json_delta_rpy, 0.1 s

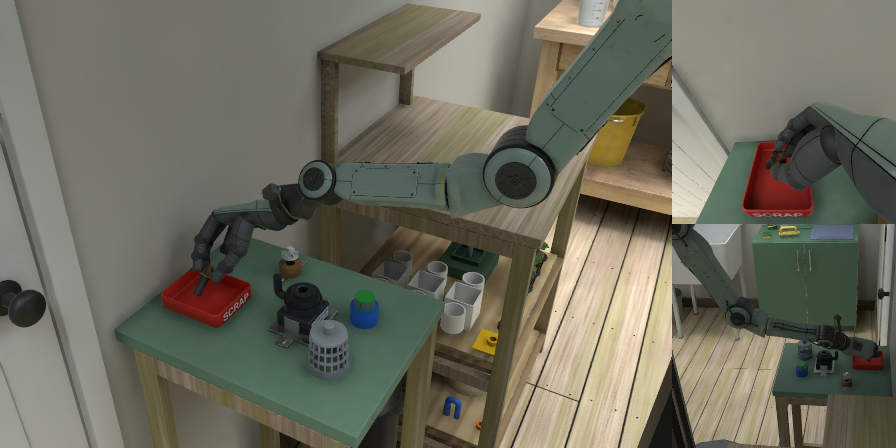R 761 -26 69, 34 57 -74, 86 -51 0, 21, tips 20 34 149, 31 74 150, 8 74 150, -14 52 67. Camera 328 860 772, 19 -82 -53, -97 -23 1

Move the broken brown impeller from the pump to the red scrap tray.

{"arm": {"position": {"x": -0.4, "y": 0.6, "z": -5.4}, "grip": 0.05}}
